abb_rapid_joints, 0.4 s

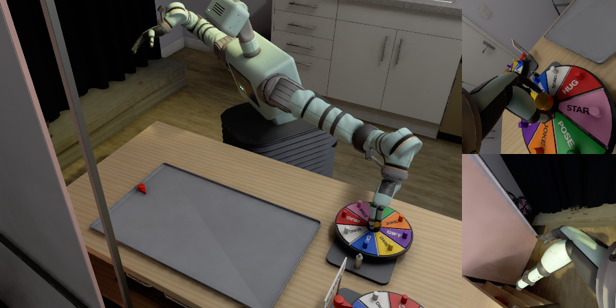R joints 5 91 56 140 -127 90 -67, 469 -286 211, 61 68 -42, 58 -74 -34, 81, tips 13 -10 103, 18 89 104, 3 90 105. L joints -30 59 93 76 109 -108 15, 160 779 74, 0 0 -100, -80 -60 0, 27, tips 14 -12 104, 15 -67 105, 6 -36 58. Torso joints 89. Base. Camera 825 1358 881, -33 -74 -59, -91 42 -2
T_ROB_R: MoveAbsJ [5.1,90.7,56.0,140.0,-127.1,90.3,-67.1], vmax, fine, tool0;
T_ROB_R: g_MoveTo 80.6;
T_ROB_R: Set_thumb [12.6,-10.3,103.3];
T_ROB_R: Set_index [17.8,89.0,104.3];
T_ROB_R: Set_middle [3.4,89.6,105.3];
T_ROB_L: MoveAbsJ [-30.2,59.2,92.9,75.7,109.1,-108.1,15.3], vmax, fine, tool0;
T_ROB_L: g_MoveTo 27.2;
T_ROB_L: Set_thumb [14.1,-11.6,104.5];
T_ROB_L: Set_index [14.8,-66.8,105.3];
T_ROB_L: Set_middle [5.7,-36.0,58.2];
Set_torso [88.9];
Set_base [0.0,0.0,0.0];

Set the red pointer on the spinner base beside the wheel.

T_ROB_L: MoveAbsJ [-33.0,60.9,93.8,77.8,111.9,-109.0,19.6], vmax, fine, tool0;
T_ROB_L: g_MoveTo 22.8;
T_ROB_L: Set_thumb [12.6,-15.6,104.4];
T_ROB_L: Set_index [12.8,-65.2,105.3];
T_ROB_L: Set_middle [5.1,-36.7,62.0];
Set_base [0.1,-0.2,0.0];
